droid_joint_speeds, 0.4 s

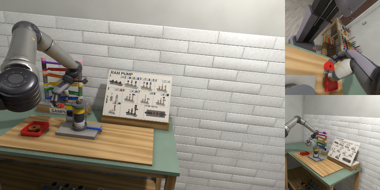R joints 124 -3 -39 88 -131 88 7, 424 -265 209, 1 0 -100, -49 87 -1, 26, tips 12 20 104, 20 59 105, 5 60 105, -8 35 47. Torso joints 800. Base. Camera -521 -266 611, 85 -40 -34, -40 -91 9

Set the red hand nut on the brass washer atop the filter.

[-0.19, 0.21, -0.07, -0.93, -0.75, 0.52, -0.81, 0.85, 0.000, 0.000, 0.000, 0.000, 0.000, 0.000, 0.000, 0.000, 0.000, 0.000, 0.000, 0.000, 0.000, 0.000, 0.000, 0.000]
